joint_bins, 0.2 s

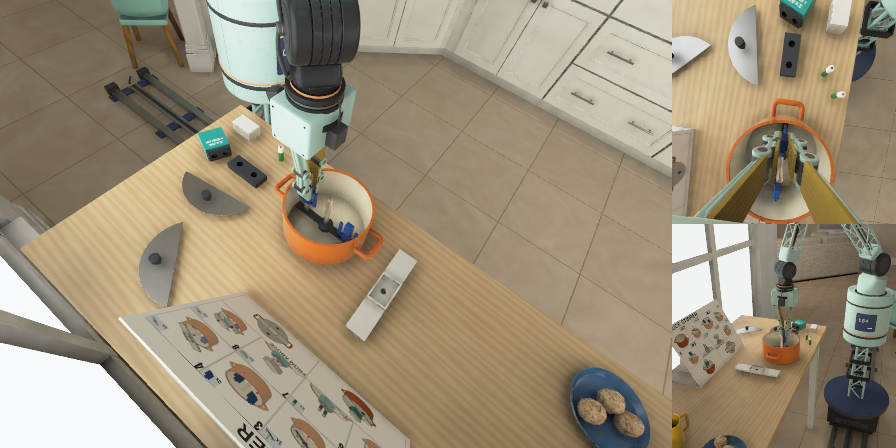R joints 38 39 121 0 20 -37, 542 -398 971, 0 0 -100, 0 100 0, 11. Torso joints 235. Base. Camera 794 -729 1539, -23 45 -86, 78 61 12

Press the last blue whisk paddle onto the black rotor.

127 129 125 122 133 135 0 128 128 128 128
